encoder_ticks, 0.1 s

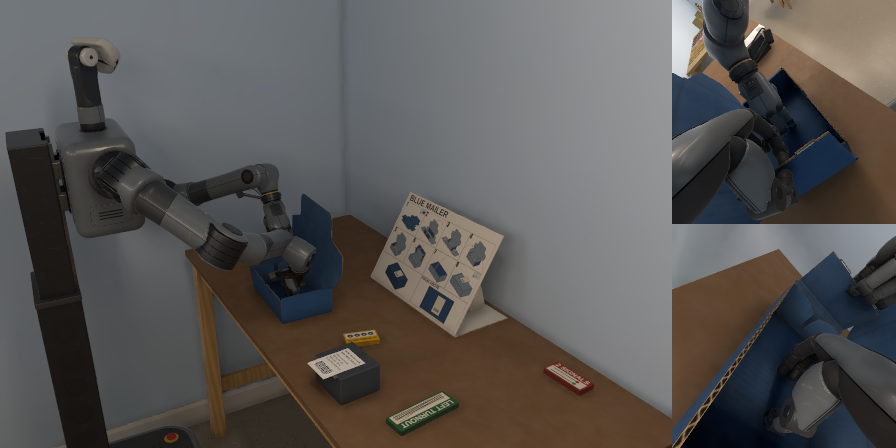R joints 38 56 -65 98 88 -38 -56, 520 -141 820, 15 1 -99, 7 100 2, 49, tips 18 15 124, 26 78 125, 6 82 125, -13 40 67. L joints 31 17 -35 98 49 -89 -39, 523 13 930, 5 19 -98, -2 98 19, 0, tips 18 -30 109, 24 -45 107, 6 -45 63, -14 -43 56. Torso joints 742. Base. Camera -113 -1750 1759, 40 83 -38, 90 -44 -2
2483,2690,1307,3164,3053,1618,1415,49,18,15,124,26,78,125,6,82,125,-13,40,67,2403,2245,1654,3164,2604,1040,1601,0,18,-30,109,24,-45,107,6,-45,63,-14,-43,56,742,0,0,2048

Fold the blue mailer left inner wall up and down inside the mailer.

2477,2679,1302,3139,3061,1617,1392,60,17,7,124,26,82,126,6,82,124,-13,40,67,2367,2278,1723,3196,2673,1045,1553,1,18,-28,109,24,-46,108,6,-45,63,-13,-43,56,741,0,0,2048
